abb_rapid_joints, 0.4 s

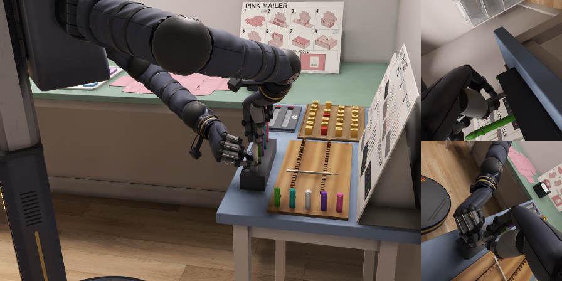R joints 82 84 -102 110 120 -55 -75, 385 -333 129, 0 0 -100, 11 99 0, 1, tips 12 39 124, 24 54 125, 7 55 125, -10 42 57, -22 42 51. L joints 44 -5 -95 75 -15 -3 -20, 383 -327 67, 67 -70 -26, 72 69 0, 0, tips 15 -37 124, 16 -57 125, 6 -45 63, -10 -42 56, -22 -41 51. Torso joints 739. Base. Camera -205 -1308 615, 40 83 -39, 89 -45 -5
T_ROB_R: MoveAbsJ [81.7,84.5,-102.4,109.7,120.2,-55.5,-75.0], vmax, fine, tool0;
T_ROB_R: g_MoveTo 0.6;
T_ROB_R: Set_thumb [12.2,39.2,123.6];
T_ROB_R: Set_index [24.1,54.3,125.1];
T_ROB_R: Set_middle [6.6,55.3,125.1];
T_ROB_R: Set_ring [-9.8,41.6,56.6];
T_ROB_R: Set_little [-21.8,41.7,51.3];
T_ROB_L: MoveAbsJ [44.1,-4.6,-95.0,75.3,-15.0,-2.6,-20.4], vmax, fine, tool0;
T_ROB_L: g_MoveTo 0.0;
T_ROB_L: Set_thumb [15.3,-37.3,124.0];
T_ROB_L: Set_index [16.5,-56.6,124.6];
T_ROB_L: Set_middle [6.3,-44.7,62.9];
T_ROB_L: Set_ring [-9.9,-42.5,56.1];
T_ROB_L: Set_little [-21.6,-41.5,51.0];
Set_torso [739.5];
Set_base [0.0,0.0,0.0];

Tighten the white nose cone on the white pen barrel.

T_ROB_R: MoveAbsJ [77.7,93.8,-101.9,123.7,91.7,-34.3,-23.6], vmax, fine, tool0;
T_ROB_R: g_MoveTo 0.1;
T_ROB_R: Set_thumb [16.7,49.2,120.2];
T_ROB_R: Set_index [22.8,50.4,123.7];
T_ROB_R: Set_middle [6.1,49.2,122.3];
T_ROB_R: Set_ring [-10.6,42.3,55.9];
T_ROB_R: Set_little [-21.7,42.3,50.6];
T_ROB_L: MoveAbsJ [44.1,-4.7,-94.9,75.2,-15.1,-2.6,-20.4], vmax, fine, tool0;
T_ROB_L: Set_thumb [20.3,-58.3,116.0];
T_ROB_L: Set_index [19.4,-37.4,116.0];
T_ROB_L: Set_middle [6.3,-44.8,62.9];
T_ROB_L: Set_ring [-10.0,-42.7,55.7];
T_ROB_L: Set_little [-21.2,-41.5,51.1];
